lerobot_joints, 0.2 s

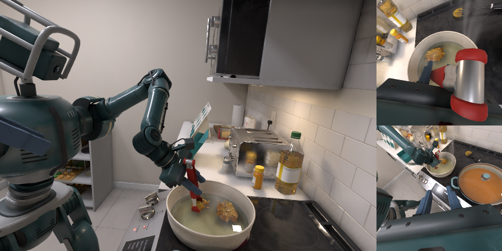R joints 141 74 -107 110 -42 68 -27, 401 -213 370, 31 73 -61, 92 -38 1, 36. L joints 124 13 -127 102 -106 78 81, 549 127 159, 61 40 -68, 6 -88 -47, 32. Torso joints 424. Base. Camera 691 -378 470, -34 91 -24, 93 36 6
{"right_j1.pos": 141.4, "right_j2.pos": 73.8, "right_j3.pos": -107.2, "right_j4.pos": 109.9, "right_j5.pos": -41.5, "right_j6.pos": 68.3, "right_j7.pos": -27.5, "right_grip.pos": 32, "left_j1.pos": 123.9, "left_j2.pos": 13.1, "left_j3.pos": -127.3, "left_j4.pos": 102.0, "left_j5.pos": -105.9, "left_j6.pos": 77.6, "left_j7.pos": 80.6, "left_grip.pos": 29, "t1.pos": 424.5, "forward.pos": 0.0, "left.pos": 0.0, "turn_left.pos": 0.0}

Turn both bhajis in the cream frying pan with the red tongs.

{"right_j1.pos": 141.4, "right_j2.pos": 73.8, "right_j3.pos": -107.2, "right_j4.pos": 109.9, "right_j5.pos": -41.5, "right_j6.pos": 68.2, "right_j7.pos": -27.5, "right_grip.pos": 32, "left_j1.pos": 123.5, "left_j2.pos": 12.8, "left_j3.pos": -127.4, "left_j4.pos": 101.9, "left_j5.pos": -106.1, "left_j6.pos": 77.6, "left_j7.pos": 81.0, "left_grip.pos": 20, "t1.pos": 424.3, "forward.pos": 0.0, "left.pos": 0.1, "turn_left.pos": 0.0}
